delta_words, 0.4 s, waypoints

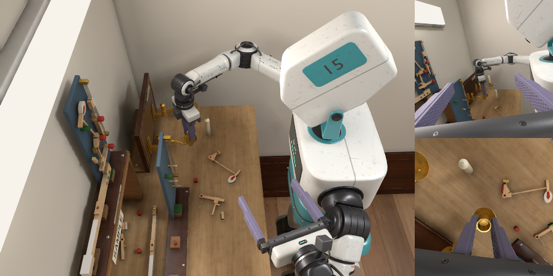R -137 1144 973, 0 100 0, 51 0 -86, 28. L 99 809 492, -35 7 93, 94 5 35, 128. Base. Camera 1275, -5 77 64, 100 6 0

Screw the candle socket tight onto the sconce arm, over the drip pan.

R down 1 cw 41 close 28 L right 0 tipaway 0 B500500500
